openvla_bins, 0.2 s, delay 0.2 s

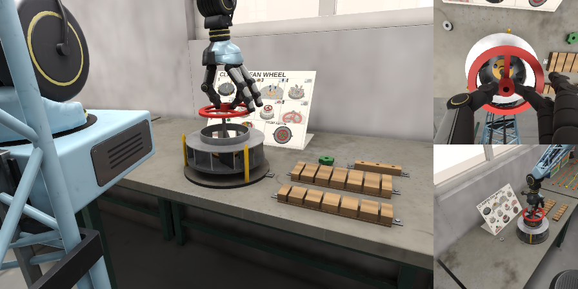R 26 -128 854, 10 93 35, 87 9 -49, 27, tips 0 -25 176, 30 95 176, 0 25 178, -30 95 176. Base. Camera 400, -6 -93 -35

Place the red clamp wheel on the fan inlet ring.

128 128 128 128 128 128 21 128 128 128 128 128 128 128 128 128 128 128 128 128 128 128
